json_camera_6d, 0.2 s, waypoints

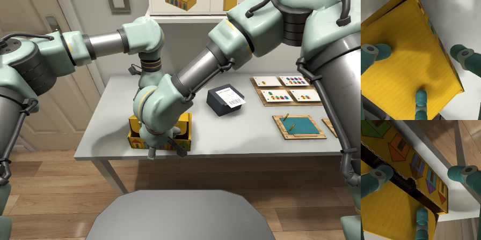R -77 66 543, -14 37 92, -94 23 -24, 78, tips 0 -48 147, 40 23 146, -38 25 147. L -87 -48 599, -1 73 69, 7 -69 72, 84, tips 0 50 147, 44 -25 147, -43 -24 147. Base. Head 0 47. Camera 531, 0 -68 -74
{"right": {"position": [-0.077, 0.066, 0.543], "rotation": [0.300, 0.898, -0.321, -0.944, 0.229, -0.239], "gripper": 0.078, "thumb": [0.000, -0.048, 0.147], "index": [0.040, 0.023, 0.146], "middle": [-0.038, 0.025, 0.147]}, "left": {"position": [-0.087, -0.048, 0.599], "rotation": [-0.997, -0.056, 0.048, 0.073, -0.685, 0.725], "gripper": 0.084, "thumb": [0.000, 0.050, 0.147], "index": [0.044, -0.025, 0.147], "middle": [-0.043, -0.024, 0.147]}, "base": [0.000, 0.000, 0.000], "head": [0.000, 0.821]}

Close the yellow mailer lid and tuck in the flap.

{"right": {"position": [-0.077, 0.063, 0.540], "rotation": [0.306, 0.878, -0.368, -0.952, 0.269, -0.148], "gripper": 0.079, "thumb": [0.000, -0.047, 0.146], "index": [0.041, 0.023, 0.146], "middle": [-0.041, 0.023, 0.147]}, "left": {"position": [-0.087, -0.047, 0.600], "rotation": [-0.997, -0.056, 0.048, 0.074, -0.684, 0.726], "gripper": 0.085, "thumb": [0.000, 0.050, 0.147], "index": [0.043, -0.025, 0.146], "middle": [-0.044, -0.027, 0.146]}, "base": [0.000, 0.000, 0.000], "head": [-0.002, 0.821]}
